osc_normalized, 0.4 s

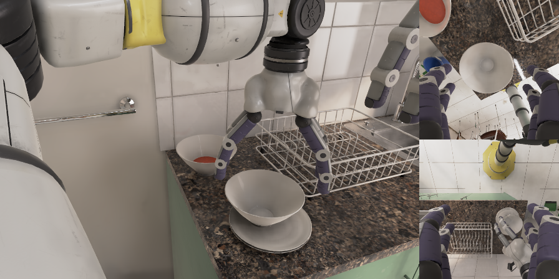R 449 -129 395, 0 0 -100, -11 99 0, 202, tips 29 -117 235, 29 116 235, -29 116 235, -29 -116 235. L 645 49 157, 0 1 -100, -45 -89 -1, 202, tips 29 114 234, 29 -114 235, -29 -114 235, -29 113 235. Camera 126 330 531, 86 -22 -46, -25 -97 1

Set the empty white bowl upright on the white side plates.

[-0.001, -0.001, 0.000, 0.000, 0.000, 0.000, -1.00, 0.000, 0.000, 0.000, 0.000, 0.000, 0.000, 0.000, 0.000, 0.000, 0.000, 0.000, 0.000, 0.012, 0.021, -0.076, 0.000, 0.000, 0.000, -1.00, 0.000, 0.000, 0.000, 0.000, 0.000, 0.000, 0.000, 0.000, 0.000, 0.000, 0.000, 0.000]
